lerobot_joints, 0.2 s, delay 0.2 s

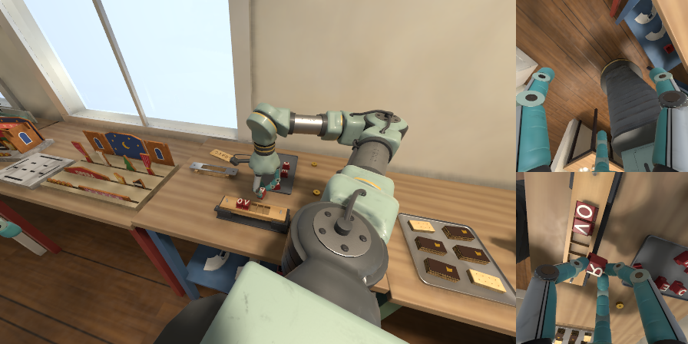R joints 93 102 -90 126 -127 114 -103, 260 -497 104, -1 -1 -100, 0 -100 1, 19, tips 0 -31 147, 9 7 146, -9 7 146. L joints 119 16 -90 90 -104 121 -55, 451 29 318, 0 0 -100, 0 -100 0, 142, tips 0 82 147, 71 -41 147, -71 -41 147. Torso joints 349. Base. Head -62 39. Camera 64 -78 554, 36 -68 -64, -89 -47 0
{"right_j1.pos": 92.9, "right_j2.pos": 101.9, "right_j3.pos": -90.3, "right_j4.pos": 126.2, "right_j5.pos": -126.8, "right_j6.pos": 113.8, "right_j7.pos": -103.3, "right_grip.pos": 14, "right_thumb_x.pos": 0.0, "right_thumb_y.pos": -30.5, "right_thumb_z.pos": 147.4, "right_index_x.pos": 9.2, "right_index_y.pos": 6.6, "right_index_z.pos": 145.9, "right_middle_x.pos": -8.7, "right_middle_y.pos": 6.9, "right_middle_z.pos": 145.9, "left_j1.pos": 118.6, "left_j2.pos": 16.3, "left_j3.pos": -89.9, "left_j4.pos": 90.3, "left_j5.pos": -103.7, "left_j6.pos": 120.7, "left_j7.pos": -55.4, "left_grip.pos": 100, "left_thumb_x.pos": 0.0, "left_thumb_y.pos": 82.0, "left_thumb_z.pos": 146.6, "left_index_x.pos": 71.1, "left_index_y.pos": -41.1, "left_index_z.pos": 146.5, "left_middle_x.pos": -71.1, "left_middle_y.pos": -41.0, "left_middle_z.pos": 146.5, "t1.pos": 349.2, "forward.pos": 0.0, "left.pos": 0.0, "turn_left.pos": 0.0, "pan.pos": -62.3, "tilt.pos": 39.3}

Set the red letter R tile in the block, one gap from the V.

{"right_j1.pos": 91.3, "right_j2.pos": 100.9, "right_j3.pos": -91.5, "right_j4.pos": 133.3, "right_j5.pos": -126.4, "right_j6.pos": 110.4, "right_j7.pos": -105.0, "right_grip.pos": 3, "right_thumb_x.pos": 0.0, "right_thumb_y.pos": -24.7, "right_thumb_z.pos": 145.6, "right_index_x.pos": 7.9, "right_index_y.pos": 4.1, "right_index_z.pos": 144.8, "right_middle_x.pos": -7.1, "right_middle_y.pos": 3.9, "right_middle_z.pos": 144.7, "left_j1.pos": 118.6, "left_j2.pos": 16.3, "left_j3.pos": -89.9, "left_j4.pos": 90.3, "left_j5.pos": -103.7, "left_j6.pos": 120.7, "left_j7.pos": -55.3, "left_grip.pos": 100, "left_thumb_x.pos": 0.0, "left_thumb_y.pos": 82.0, "left_thumb_z.pos": 146.6, "left_index_x.pos": 71.1, "left_index_y.pos": -41.1, "left_index_z.pos": 146.5, "left_middle_x.pos": -71.1, "left_middle_y.pos": -41.0, "left_middle_z.pos": 146.5, "t1.pos": 349.2, "forward.pos": 0.0, "left.pos": 0.1, "turn_left.pos": 0.0, "pan.pos": -62.2, "tilt.pos": 39.3}
